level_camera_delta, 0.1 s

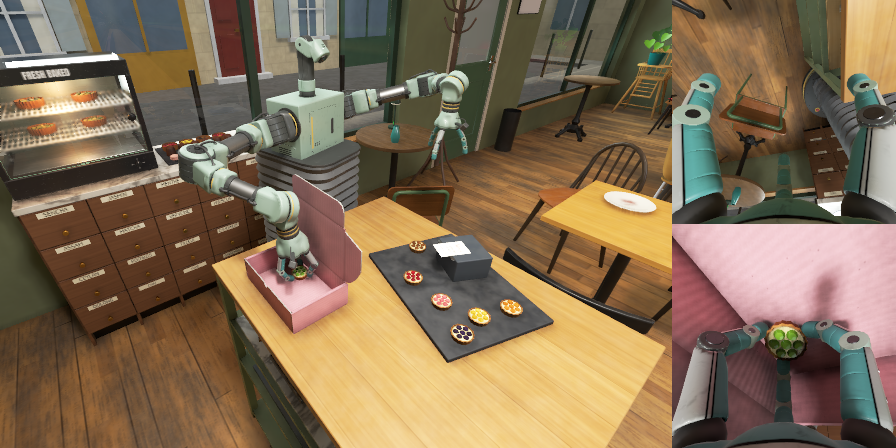R -108 663 775, 14 99 10, -92 9 39, 46, tips 0 -29 146, 27 16 146, -28 16 146. L 414 477 1273, 0 100 0, -62 0 -79, 142, tips 0 82 147, 71 -41 147, -71 -41 147. Base. Camera 687, 0 54 84, 100 0 0

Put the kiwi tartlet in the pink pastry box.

R500500500500500500504t500497500i503501500m498502500 L500500500 B500500500
